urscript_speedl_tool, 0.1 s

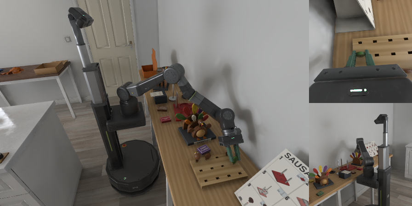R 376 678 502, 12 76 -64, -98 0 -18, 27. Base. Camera 744, -3 53 84, 100 5 0

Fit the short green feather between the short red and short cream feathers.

speedl(in_tool([0.069, -0.005, -0.113, 0.00, 0.00, 0.00]), a=5)
rq_move(255)
set_base([0.000, 0.000, 0.00])
